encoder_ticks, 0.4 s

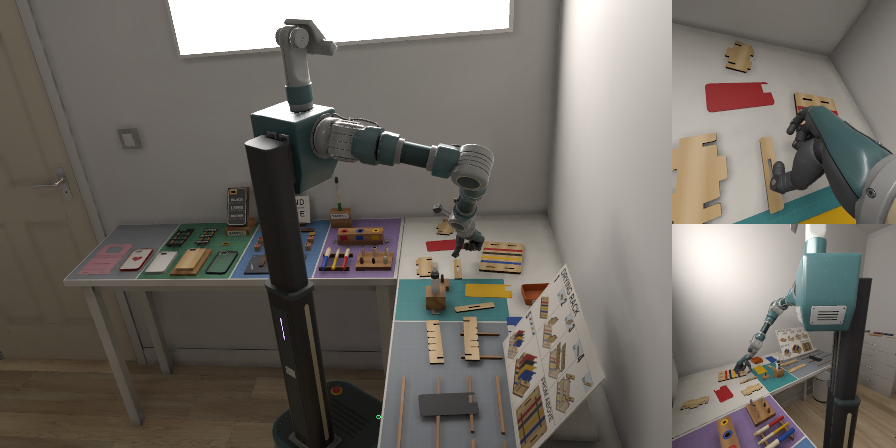R joints 69 65 -124 98 9 -17 103, 440 -273 49, -10 23 -97, 100 3 -9, 30, tips 15 15 109, 16 77 109, 6 43 74, -10 40 66, -21 39 59. Torso joints 861. Base. Camera -1025 -1275 1115, 60 66 -46, 70 -71 -11
2833,2787,637,3165,2148,1851,3216,30,15,15,109,16,77,109,6,43,74,-10,40,66,-21,39,59,861,0,0,2048

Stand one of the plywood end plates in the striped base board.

2837,2744,585,3096,2067,2145,3108,30,15,16,107,16,78,108,7,43,74,-10,40,67,-21,39,60,861,0,0,2048
